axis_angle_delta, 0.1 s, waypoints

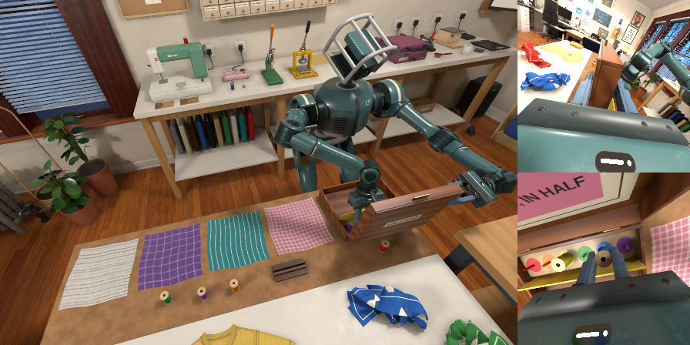R 533 -149 81, 22 -1 -98, -1 -100 0, 27. L 625 49 248, -1 -100 0, -98 1 18, 40. Base. Camera 977 -615 864, -71 13 -69, 24 97 -6

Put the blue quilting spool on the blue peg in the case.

right position: 0.0 0.0 -1.1; rotation: 0.37 -0.12 0.92 0.5; gripper: 2.2
left position: 0.0 0.0 0.0; rotation: 0.36 -0.92 -0.14 0.4
base: 0.0 0.0 0.0
